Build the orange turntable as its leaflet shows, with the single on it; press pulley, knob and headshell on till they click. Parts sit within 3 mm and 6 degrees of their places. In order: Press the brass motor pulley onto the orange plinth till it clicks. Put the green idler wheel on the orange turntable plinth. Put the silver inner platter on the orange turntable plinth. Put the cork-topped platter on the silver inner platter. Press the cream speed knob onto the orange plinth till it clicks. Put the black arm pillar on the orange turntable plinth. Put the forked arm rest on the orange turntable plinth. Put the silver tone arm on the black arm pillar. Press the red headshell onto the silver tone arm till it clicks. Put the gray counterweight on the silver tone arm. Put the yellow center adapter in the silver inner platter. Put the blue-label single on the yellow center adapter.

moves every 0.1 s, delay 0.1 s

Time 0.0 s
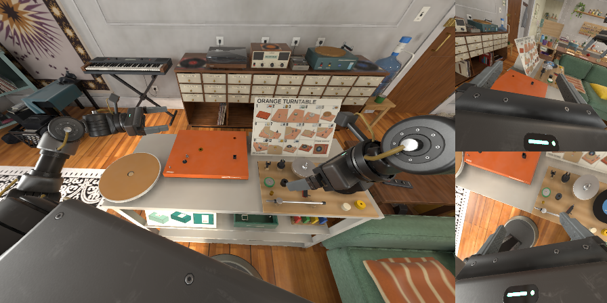C549 R549584302475590535586505550110e614486258 L443586367596507528528500404110e365602288 E519549

hold
E490500
E465500
E431500
E398500
E377500
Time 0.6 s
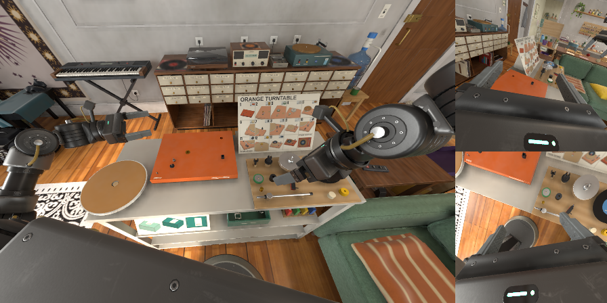C549 R537584309469590531577505563110e609486276 L422586357590507543543500410110e358602267 E510549

E374500
E391500
E423500
hold
hold
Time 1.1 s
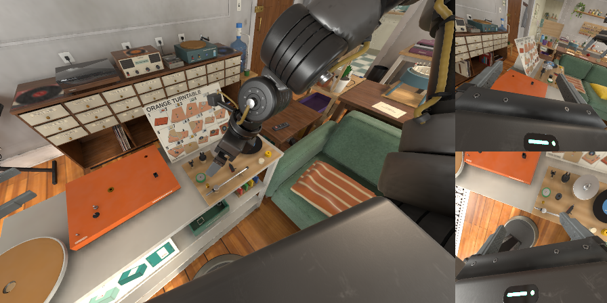C549 R489584317458590510532505595110e568486328 L367586297554507584584500446110e360602186 E478549

hold
hold
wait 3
R500498500 L500498500
R500493500e500493500 L500493500e500493500
R500486500e500486500 L500485500e500485500
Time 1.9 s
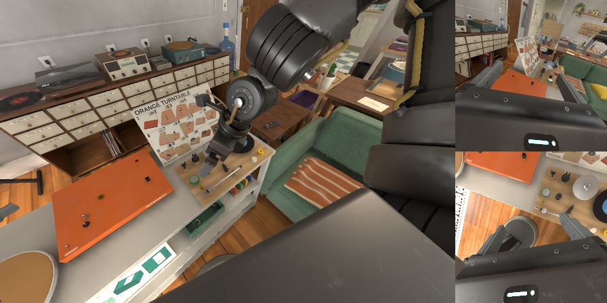C549 R486584317457590508529505596110e564486330 L364586292550507586586499450110e362602181 E476549

R500478500e500479500 L501478500e500479500
R501474500e502476498 L501474500e499476500
R501472500e503475498 L500473500e499476500
R501474500e502476499 L500474499e499476500
R500476500e500476500 L500476500e500477500
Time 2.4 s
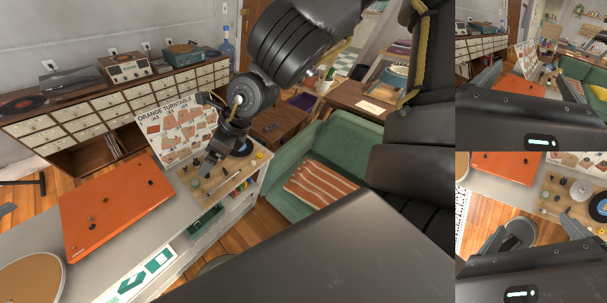C549 R486582317457590508529505596110e565486329 L364584292550507586586500450110e361602181 E476549

R500477500e499477500 L500477500e500477500
R500478500e499477500 L500478500e500478500
R500477500e500477500 L500476500e500477500
R500477500e499477500 L501477500e500477500
R500477500e499477501 L501478500e500477500
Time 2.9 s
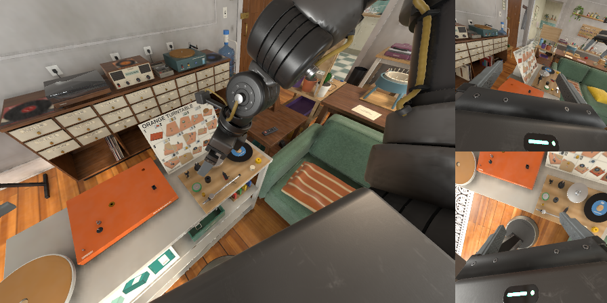C549 R486582317457590508529505596110e565485329 L364584292550507586586499450110e362602181 E476549

R500477500e500477500 L500478500e500477500
R500477500e500477500 L500477500e500477500
R500481500e498479502 L500480500e501478500
R500486500e496482504 L500485500e502482499
R501493500e497490503 L500493500
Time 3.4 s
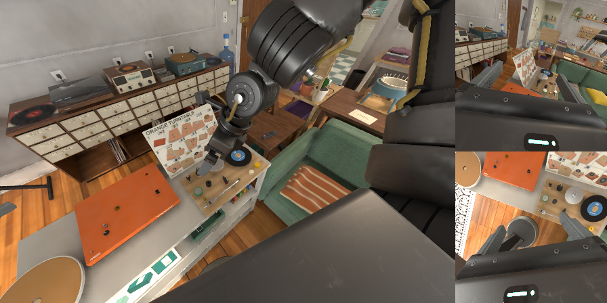C549 R486582317457590508529505596110e565486329 L364584292550507586586500449110e362602181 E476549

hold
hold
hold
hold
hold
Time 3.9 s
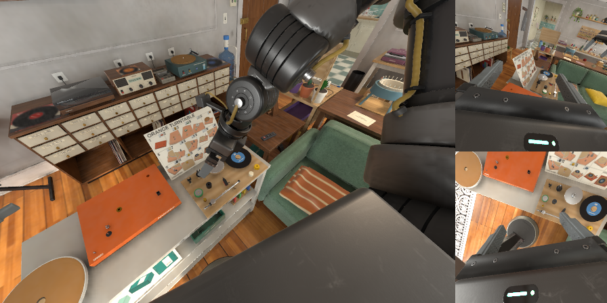C549 R486584317457590508529505596110e564486330 L364586292550507586586499450110e362602181 E476549

B500500502
B499500510
B498500523
R499500499 B496500536
L499499497 B495500548
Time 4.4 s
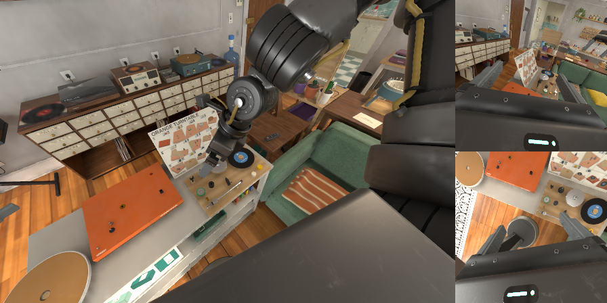C549 R486584317457590508529505596110e565486329 L364586292550507586586500449110e361602183 E476549

R498499498 B494500558
L499500497 B494500567
B493499574
R500500500 B492499579
L500499499 B491499580
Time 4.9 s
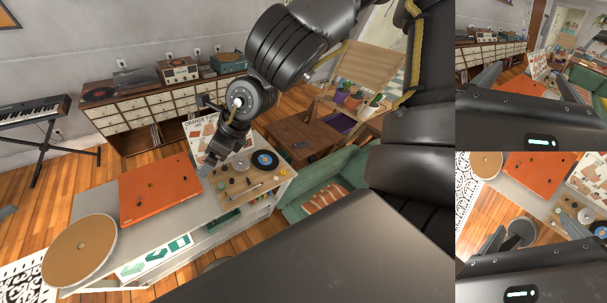C549 R486584317457590508529505596110e567486329 L364586291550507586586499449110e361602185 E476549

B492499581
B492499579
B492499575
B493500569
B494500561
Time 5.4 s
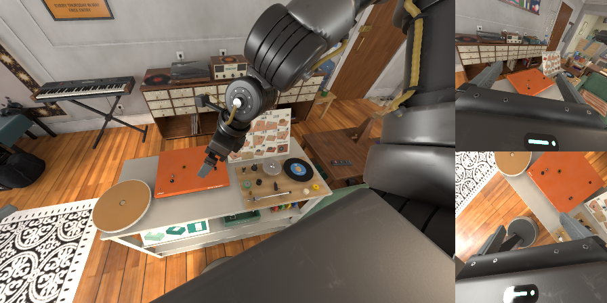C549 R486584317457590508529505596110e567486329 L364586291550507586586499449110e361602185 E476549

B495500551
L501500502 B496500540
B497500528
R502500501 B499500515
L502499502
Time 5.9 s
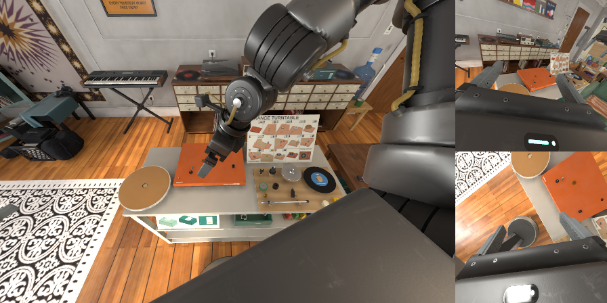C549 R486584317458590508529505596110e564486330 L364586291550507586586500450110e362602182 E476549

hold
hold
L500500500
hold
hold
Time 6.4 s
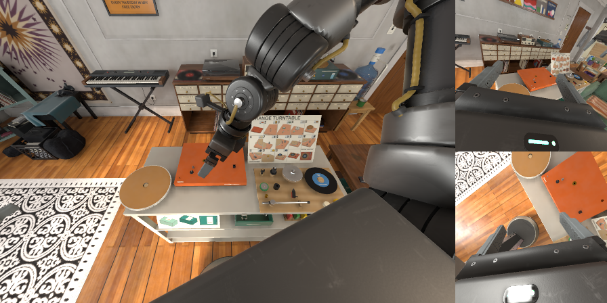C549 R486584317457590508529505596110e564486330 L364586292550507586586500450110e362602181 E476549

hold
hold
R504510509500504500460 L503509503498498497466
R507521517500508499460 L506519506496495493500
R513534526499512498460 L509530509494492490500
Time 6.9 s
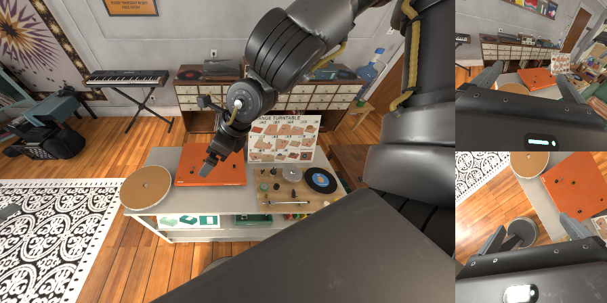C549 R487586319458590510532505595103e564487331 L365588292549507587587497451110e362603181 E476549

R517541531499515498460 L510536511493490488500
R523545532499517498460 L512540512492489486500
R527544530500517499463e508541526 L512540512492489486500
R531543526500516499500e517548526 L512540511491489486500
R534543522500516498500e522553524 L512541510491489486500
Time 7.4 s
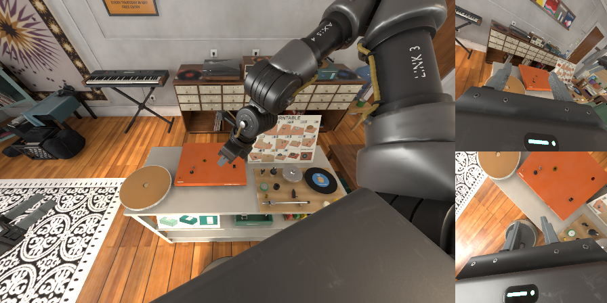C549 R497606333464591518555505583031e564502342 L370606297536509593591472468076e374616181 E476549

R537543520500516498500e527556520 L512541511492489486500
R538542517500516498500e528552514 L512542511492489486500
R540541513500516498500e531550509 L511541511492489486500
R543541508500516498500e532547504 L512542510491489486500
R543540504500515498500e535547499 L511541510491489487500
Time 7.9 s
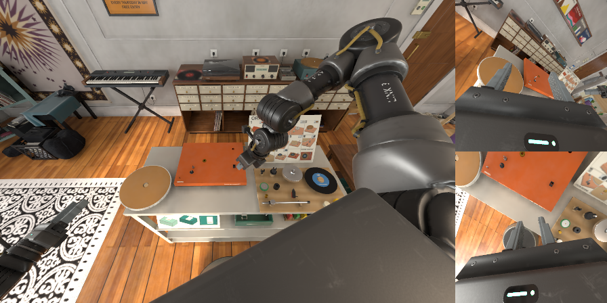C549 R515627342473593526575504566030e578529351 L375626303521516597585447490076e388629182 E476549

R544540500500515498500e534546495 L511541510491489486500
R544540495499515498500e534544491 L512542510492489486500
R544539491499515498500e534543487 L512541510492489486500
R542538485500514499500e533541484 L513543510491489486500
R540538480500514499500 L512542510491489486500
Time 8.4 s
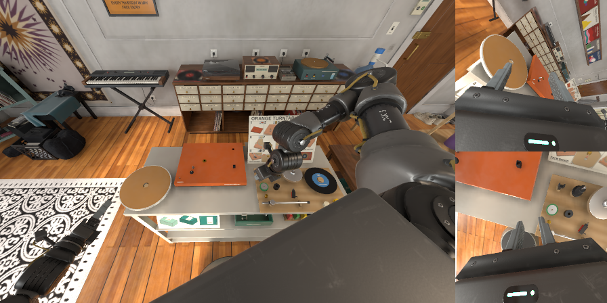C549 R537647340483594530590502544030e595551348 L381647308508526596569429513076e403637187 E476549

R537536475500514498500 L512541510492489487500
R533535474499513498500 L510539510492490488500e530511516
R522531482500509499500e523533480 L507531513494492491500e523509518
R512525493500505500500e522527479 L504520515497496495500
R504515499 L502509511499498498500
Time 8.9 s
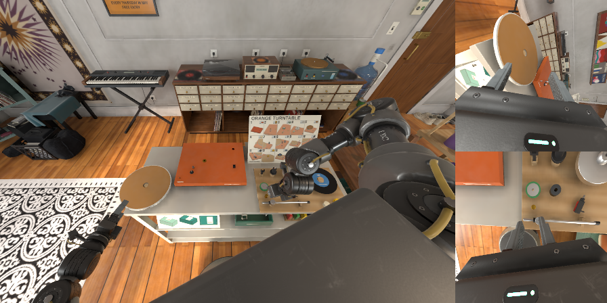C549 R552664330491594533597500526030e606568341 L386665314499537593551420532076e417643194 E476549

hold
L499501500
R499499500
hold
L501499500
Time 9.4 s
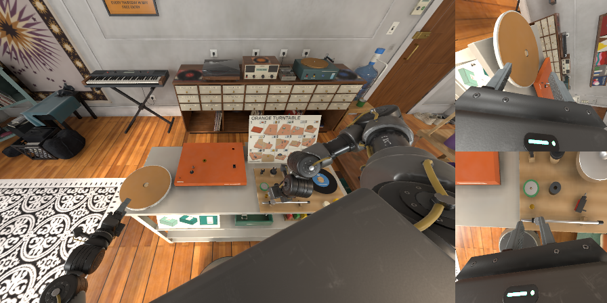C549 R552666330491594533597500525030e610572337 L386666316499537593550420533076e418644197 E476549

hold
R499506502
R498515505
R498528509
R498539513
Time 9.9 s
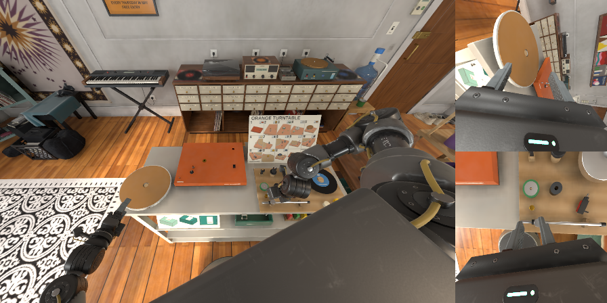C549 R552670332492594533597500525030e611573337 L386666316499537593550420533076e418644197 E476549

R498545516
R497545516e492522497
R497537513
R497527509
R498515505
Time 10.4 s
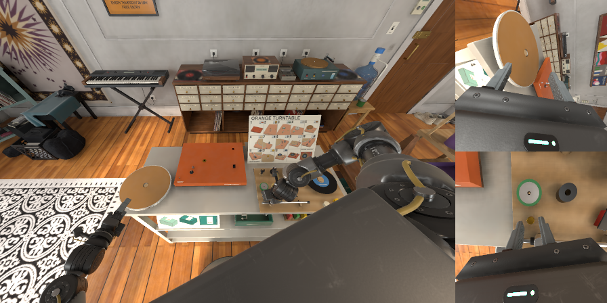C549 R551690338492594532597500525030e608584334 L386666316499537593550420533076e418644197 E476549

R499506502
R500502501
hold
hold
hold
R500499499500500500470
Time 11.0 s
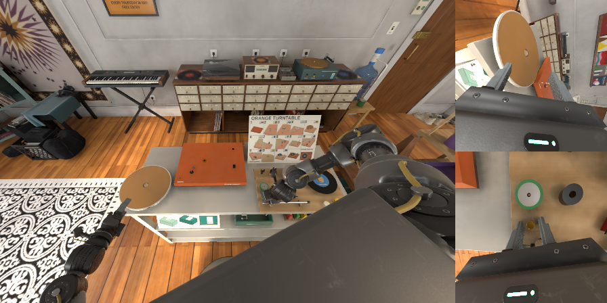C549 R550693339491594533597500525030e607586334 L386666316499537593550420533076e418644197 E476549

hold
R500500500
hold
hold
hold
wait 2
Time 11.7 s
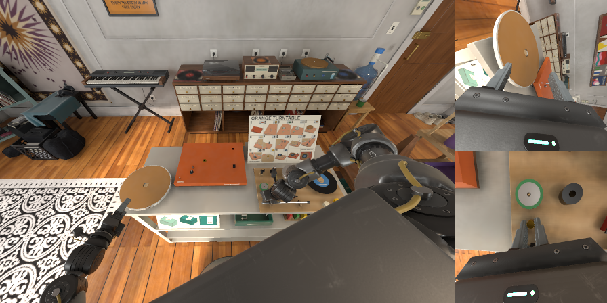C549 R550693339491594533597500525015e607586334 L386666316499537593550420533076e418644197 E476549

R497487502
R492475506500499500500
R478472517500497500500
R463480525500495499500
R449484523500493499500e452496529
R442485515500492499500e445497529
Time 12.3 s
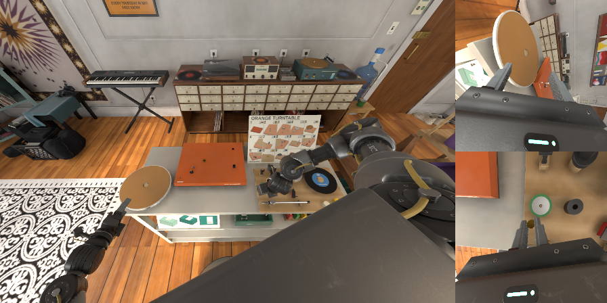C549 R542684345490594532596501529015e602582339 L386666316499537593550420533076e417644197 E476549

R440486509500491500500e443498524
R440487509500491500500
R440489512500491500500
R440490516500491500500
R441491518500491500500
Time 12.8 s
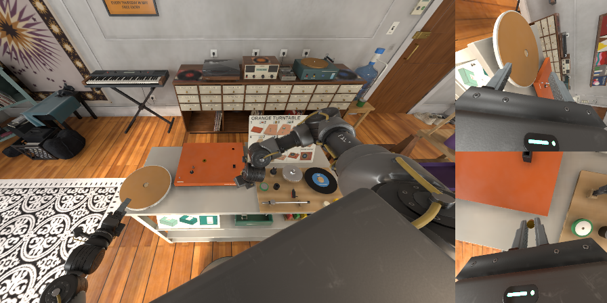C549 R514678351485594530590500543015e576581350 L386666316499537593550420533076e418644197 E476549

R441491519500492500500
R441491518500492500500
R441491518500491500500e450492502
R441493518500491500500e450493499
R441493519501491501500e450494496
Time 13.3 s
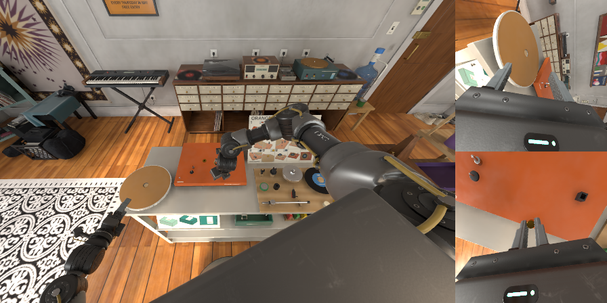C549 R485674360482594528583500555015e552579353 L386666316499537593550420533076e418644197 E476549

R441495518500492501500
R441496519500491501500
R443500517500492500500
R448504515501492500500
R465511510
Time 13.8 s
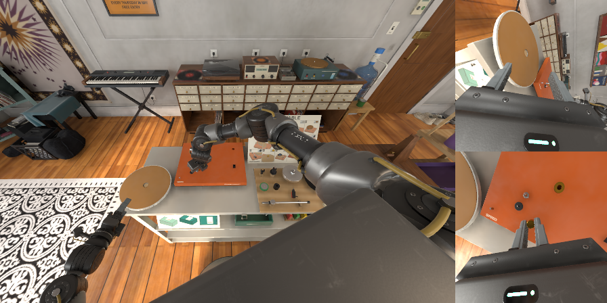C549 R456672369478594524574501567015e526577348 L386666316499537593550420533076e418644197 E476549

R485516505
R498514502
R502508501
hold
R500501499500499500500
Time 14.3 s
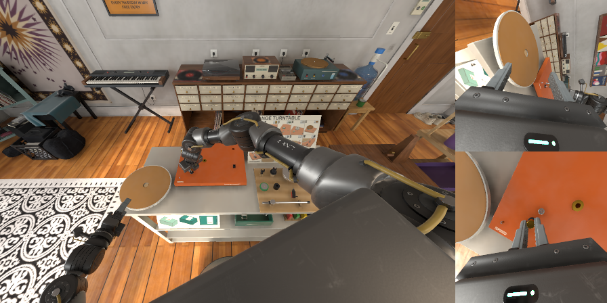C549 R447677372476594524571500570015e515581342 L386666316499537593550420533076e418644197 E476549

hold
R500499500
hold
R501501500
R500503500
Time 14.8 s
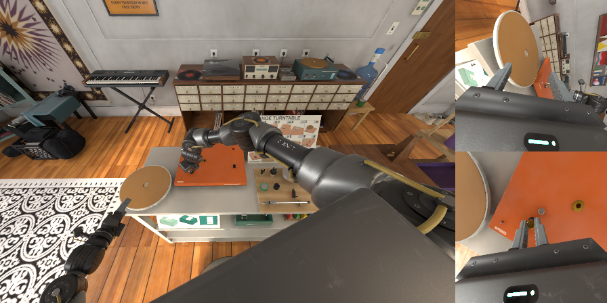C549 R447677372476594524571500571015e516581343 L386666316499537593550420533076e418644197 E476549

R500505499
R500505499
R500506499
R500506500
R500506500
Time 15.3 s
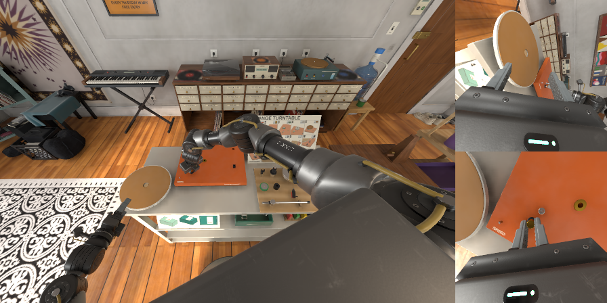C549 R447679372476594524571500571015e515583342 L386666316499537593550420533076e418644197 E476549

R500506500
R500504500
hold
hold
R501502500
R501504500
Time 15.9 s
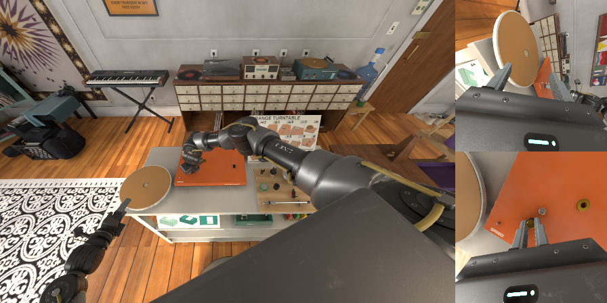C549 R447682372476594524571500571015e514584341 L386666316499537593550420533076e418644197 E476549

R501506500
R501507500
R501509500
R501511500
hold
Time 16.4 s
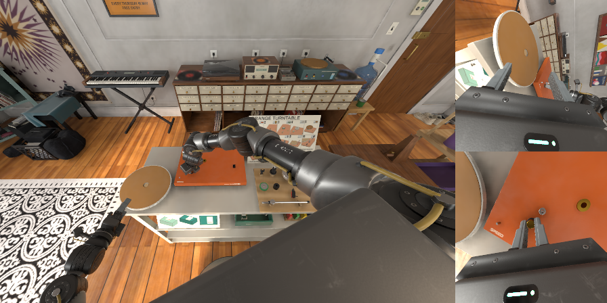C549 R446682372476594524571500571015e514585341 L386666316499537593550420533076e418644198 E476549

hold
hold
R501502500
R501498500
R501497500
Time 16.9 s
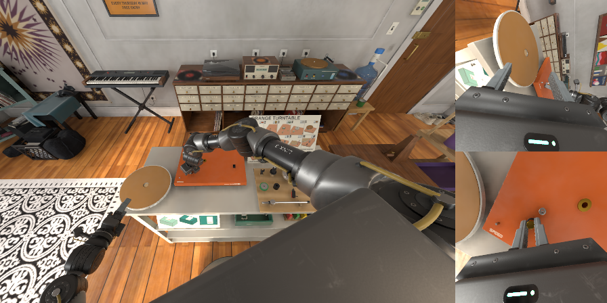C549 R447683372476594524571500571015e515585340 L386666316499537593550420533076e418644197 E476549

hold
hold
R500498500500500500513
R500499500
hold
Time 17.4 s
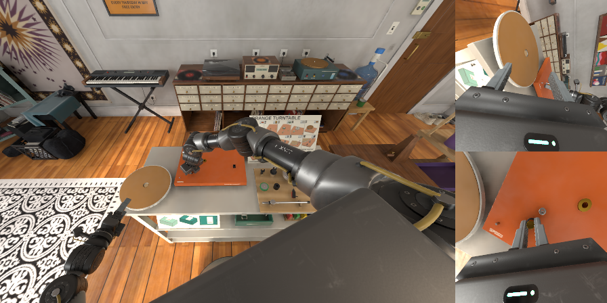C549 R447683372476594523571500571015e514585340 L386666316499537593550420533076e418644197 E476549

hold
hold
hold
hold
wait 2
R505489497500501500500
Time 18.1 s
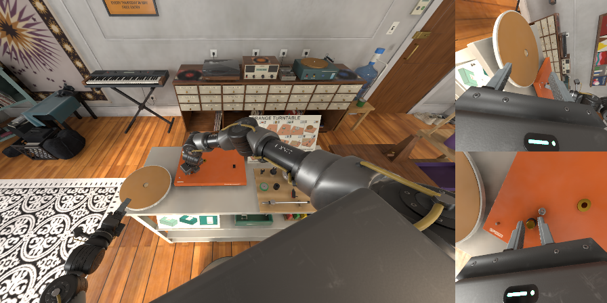C549 R447682372476594523571500571028e514585340 L386666316499537593550420533076e418644197 E476549

R512478493500502500536
R528475490500505501500
R544483487500507500500
R555489488500510500500
R556493487500511500500e549494515
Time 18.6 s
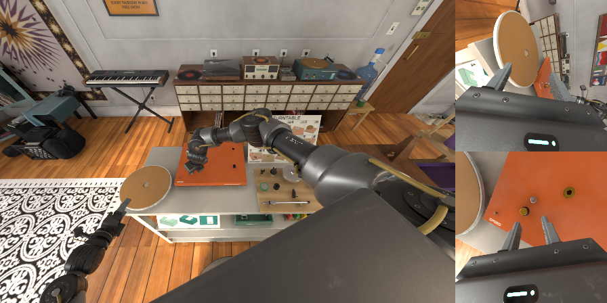C549 R457675368477594525575500566049e527580348 L386666316499537593550420533076e418644197 E476549

R557496487500512500500
R557498486500512500500
R558499487499512500500
R558500487499511500500
R559501487500511499500
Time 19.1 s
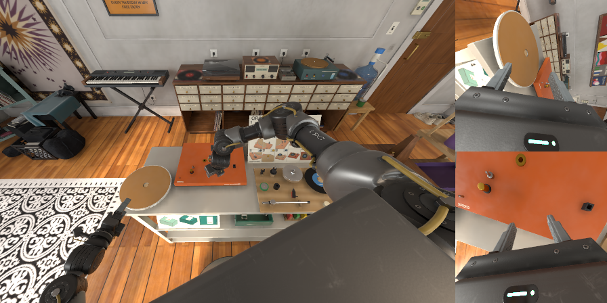C549 R484672362482594530586500551064e551578353 L386666316499537593550420533076e418644197 E476549

R558501486500511499500
R557501487500512500500
R557501489500512500500e544496494
R558503492500512499500
R558504495500512499500
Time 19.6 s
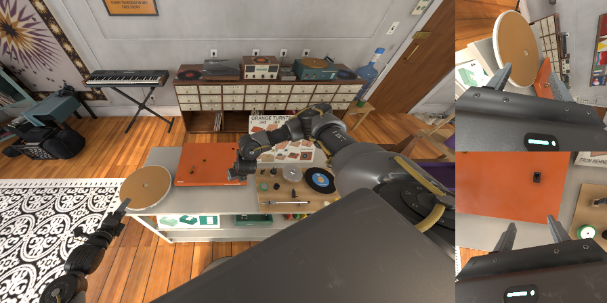C549 R512672356488594533594501533064e574578351 L386666316499537593550420533076e418644197 E476549

R559506494500512500500
R557506492500512500500
R555507485500511500500
R549508480500509500500
R534512485500506500500
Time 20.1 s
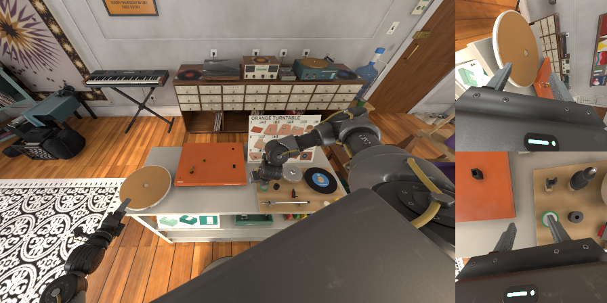C549 R540675352495594534599500513064e597578343 L386666316499537593550420533076e418644197 E476549

R518515494500504500500
R506512501
R501505501
hold
hold
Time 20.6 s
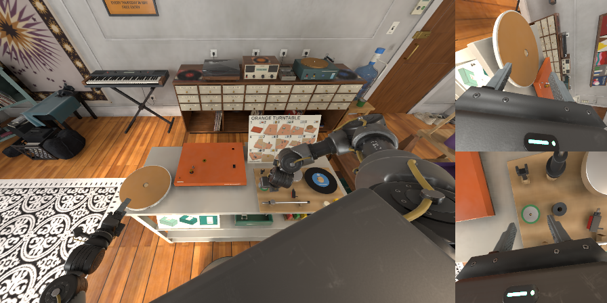C549 R550680348497594535600500507064e605580338 L386666316499537593550420533076e418644197 E476549

hold
hold
R499509503
R499518506e496506501
R499526509
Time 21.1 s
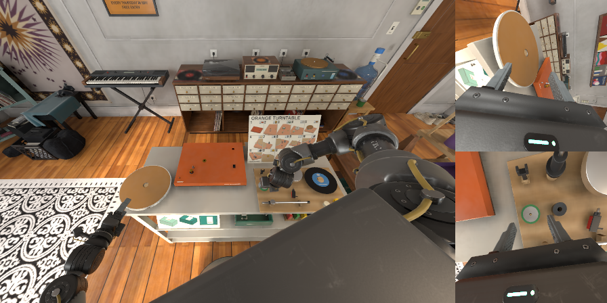C549 R550681349497594535600500507064e605580338 L386666316499537593550420533076e418644197 E476549

R499526510
R499523508
R500516505
R500508503
hold
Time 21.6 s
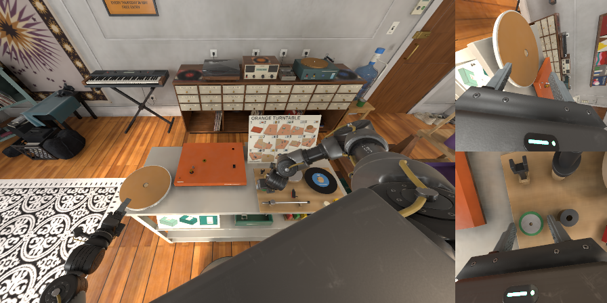C549 R549692352497594534600500507064e602585338 L386666316499537593550420533076e418644197 E476549

hold
R500499500
R500499500500500500460
R500500500500500500460
R500500500500500500460
R500500500500500500460
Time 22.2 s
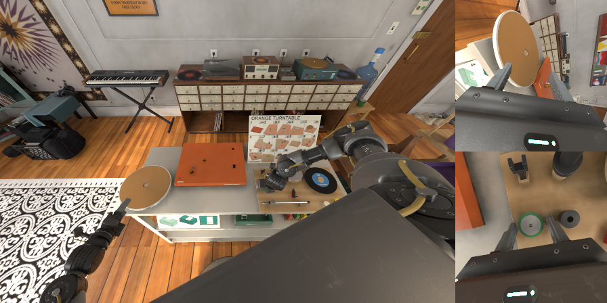C549 R549693353497594535600500507053e602586338 L386666316499537593550420533076e418644197 E476549

R500500500500500500490
R500500500500500500490
R500500500500500500490
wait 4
R498487500
R494474502500499500500
R478467506500498500500
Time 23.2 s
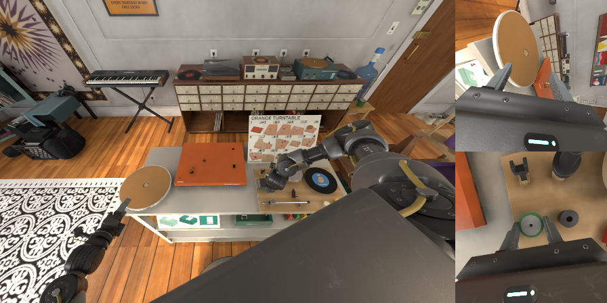C549 R549690353497594534600500507047e602585338 L386666316499537593550420533076e418644197 E476549

R461470511500496500500
R448475514500496499500e454493526
R444479516500495499500e447493525
R443483516500495499500e446494522
R442485516500495500500
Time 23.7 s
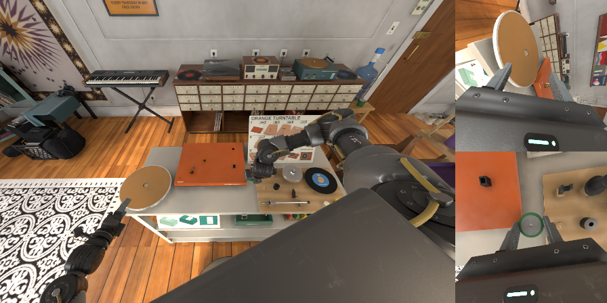C549 R528677358495594534599500514047e588580346 L386667316499537593550420533076e418644197 E476549

R442487515500495500500
R442489515500495500500
R441490516500495500500
R442492516500495500500
R441492516500494500500
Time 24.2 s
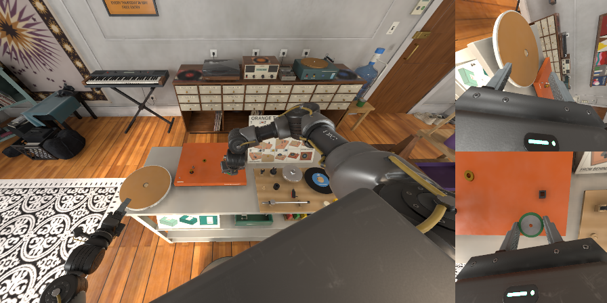C549 R500672366492594533597500522047e562579353 L386666316499537593550420533076e418644197 E476549

R442493515501494500500
R441494515501495501500
R441497515500495501500e447496492
R441500516500495501500
R442503516500494500500
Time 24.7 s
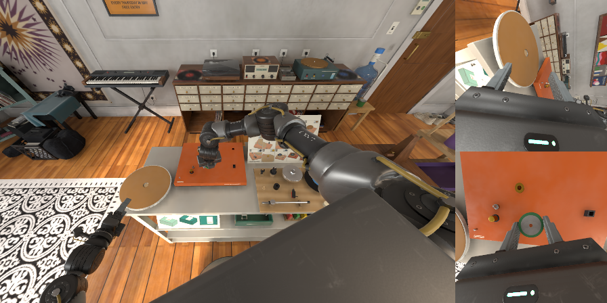C549 R471669374489594532595500531047e536578351 L386666316499537593550420533076e418644197 E476549

R444508515501495500500
R450512513501495500500
R467516508
R486518504
R499515501
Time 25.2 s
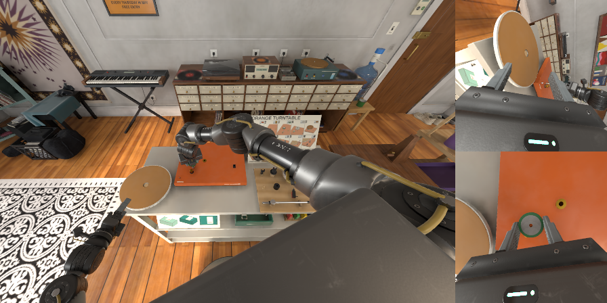C549 R448674380487594531592500538047e510580339 L386666316499537593550420533076e418644197 E476549

R502508501
hold
hold
hold
R500500500
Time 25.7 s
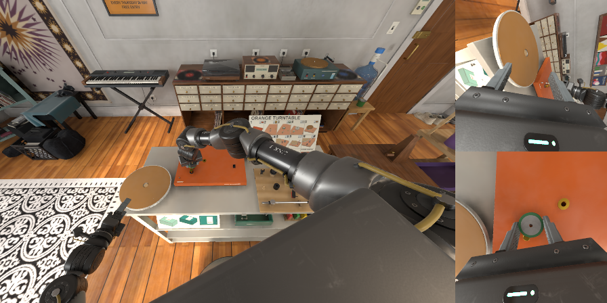C549 R448678380487594532592500538047e507583337 L386666316499537593550420533076e418644197 E476549

R500502500
R500504500
R500505500
R500505500
R500505500
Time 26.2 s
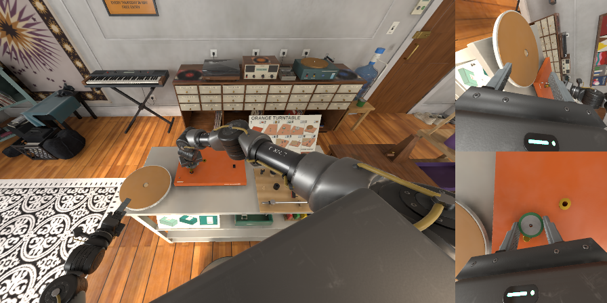C549 R448679380487594532592500538047e506584336 L386666316499537593550420533076e418644197 E476549

R500505500
R500505500
R500506500
R500506500
R500505500
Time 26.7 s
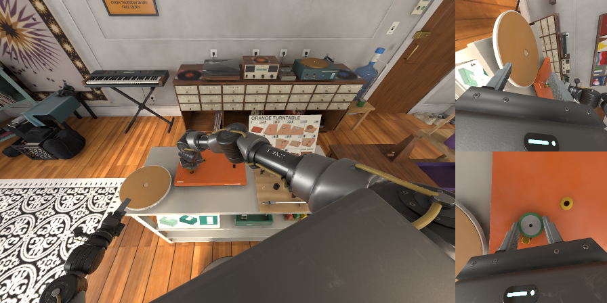C549 R448682380487594532592500538047e505586334 L386666316499537593550420533076e418644197 E476549

R500503500
hold
hold
R500501500500500500513
hold
hold
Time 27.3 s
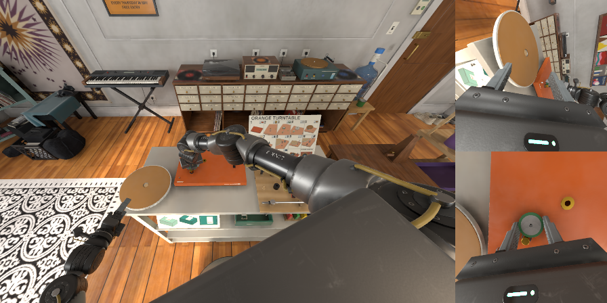C549 R448683380487594532592500538047e505587334 L386666316499537593550420533076e418644197 E476549

hold
hold
hold
R504488496
R510476492
R526469492500502500500
